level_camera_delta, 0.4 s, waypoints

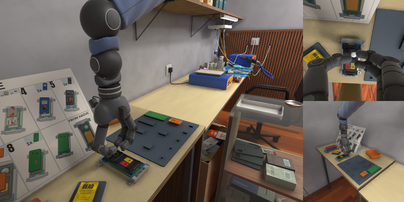R -112 326 424, 0 100 0, 57 0 82, 8, tips 0 -16 158, 15 15 160, -15 13 159. Camera 1150, -1 37 93, 100 2 0

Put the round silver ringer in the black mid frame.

R499507500500500501498t500501499i500499499m500500500
